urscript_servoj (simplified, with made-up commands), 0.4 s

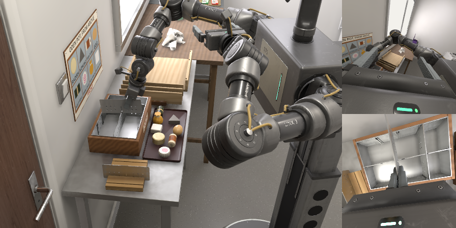R joints 101 37 -122 100 -59 -16 -14, 597 -320 152, 35 -9 -93, -26 -97 0, 2. L joints 99 31 -56 143 -37 -17 -52, 322 -53 596, 9 -99 -7, -100 -9 -2, 110. Torso joints 847. Base. Camera 633 1022 1068, -13 -80 -58, -99 16 1
right: servoj([1.7575, 0.6507, -2.1254, 1.7521, -1.0250, -0.2868, -0.2394])
right: rq_move(251)
left: servoj([1.7265, 0.5359, -0.9777, 2.5009, -0.6386, -0.3002, -0.9118])
left: rq_move(0)
set_torso([0.847])
set_base([0.000, 0.000, 0.0000])

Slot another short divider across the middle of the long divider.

right: servoj([1.7610, 0.6861, -2.1287, 1.7451, -1.0166, -0.2808, -0.2748])
right: rq_move(255)
left: servoj([1.7280, 0.5351, -0.9780, 2.5022, -0.6393, -0.3019, -0.9097])
set_base([0.000, 0.000, 0.0001])
